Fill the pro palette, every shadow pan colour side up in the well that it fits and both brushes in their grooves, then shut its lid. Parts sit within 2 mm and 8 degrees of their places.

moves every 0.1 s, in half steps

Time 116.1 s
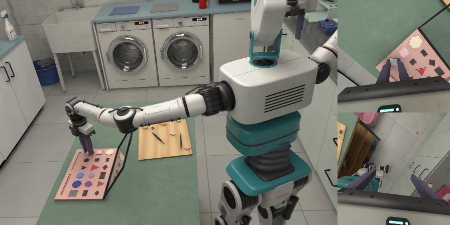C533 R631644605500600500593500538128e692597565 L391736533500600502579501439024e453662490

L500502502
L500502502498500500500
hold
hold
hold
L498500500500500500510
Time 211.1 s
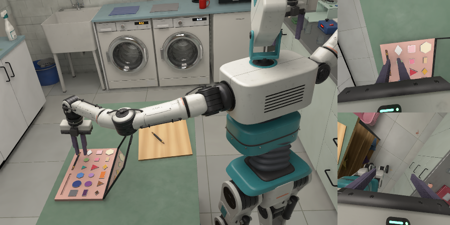C533 R631644605500600500593500538128e691597565 L387729526492600499600508499025e453659481

L584478550494488494500
L585482554494486494500
L586486552496484496500
L588488552496484496500
L588488550496482496500
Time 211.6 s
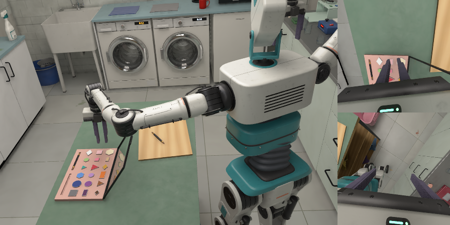C533 R631644605500600500593500538128e691597565 L411724539495600492599506512025e453659480

L588490552496480496500
L588494550496480496500e497506528
L590496546498480496500e499508522
L594500540500478498500e501512516
L598504534502476498500e501512514
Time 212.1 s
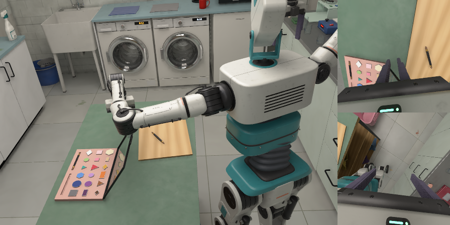C533 R631644605500600500593500538128e691597565 L436723552498599489595506531025e453661486

L597508528504476498500
L597510520506476498500
L599516512510478498500
L596520504510480500500
L582522498510484500500
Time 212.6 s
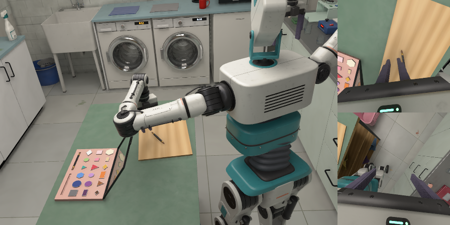C533 R631644605500600500593500538128e691597565 L462726556499600495586503550025e454663485

L562522497510488498500
L536520498
L516516499502498498500
L506508500
hold
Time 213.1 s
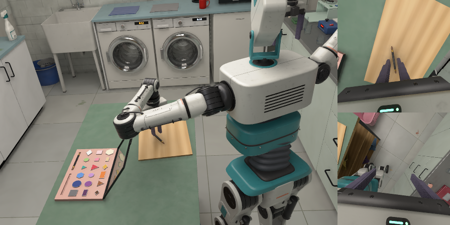C533 R631644605500600500593500538128e691597565 L472731556500600500583500555025e454664483

hold
hold
hold
L502512496
L506524494
L504526494
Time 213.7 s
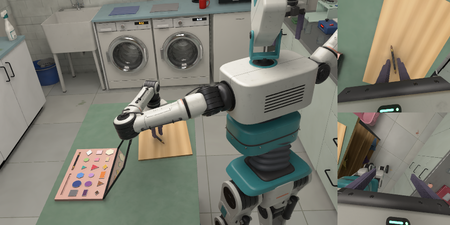C533 R631644605500600500593500538128e692597565 L472734555500600500583500555025e454664482

L500520498
L500514500
L500508502
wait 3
L500500500500500500475
hold
hold
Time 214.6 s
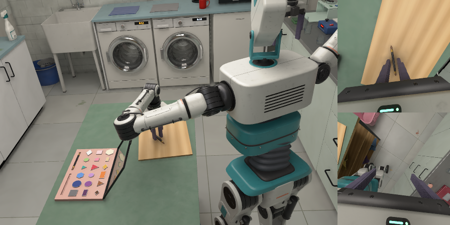C533 R631644605500600500593500538128e692597565 L472736555500600500583500555025e454665482

hold
hold
hold
hold
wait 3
L498490500
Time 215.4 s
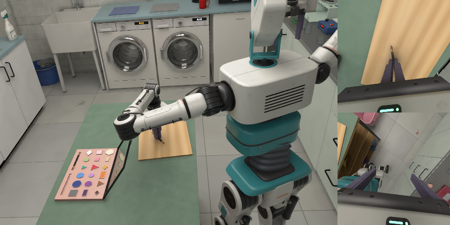C533 R631644605500600500593500538128e692597565 L472736555500600500583500555007e454665482

L492480502500502500500
L470472511502504502500
L447468520502504502500
L425468523502506504500
L411468526502508506500
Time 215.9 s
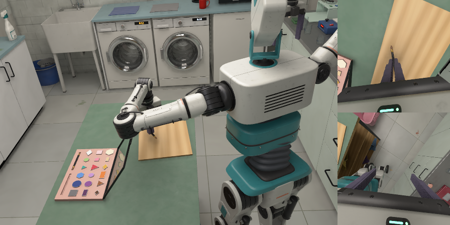C533 R631644605500600500593500538128e692597565 L461729558499600501585500552007e454663483

L403470522504510506500
L401474518504512508500
L398476507502514508500
L398480495502516508500
L399484481502516508500
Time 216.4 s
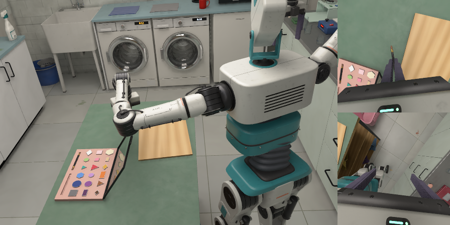C533 R631644605500600500593500538128e692597565 L434722562495600504591503541007e453662485

L402488466500518510500
L410492450500520508500
L417498438498520506500
L427504427498518504500
L434508421498516504500
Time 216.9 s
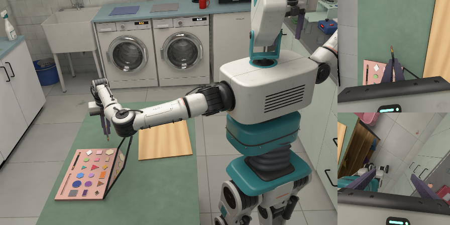C533 R631644605500600500593500538128e692597565 L411721547490599505597508525007e454658478

L440510415496516504500
L446512412494516502500
L448514410496514500500
L452514410496514500500
L454514408494512500500
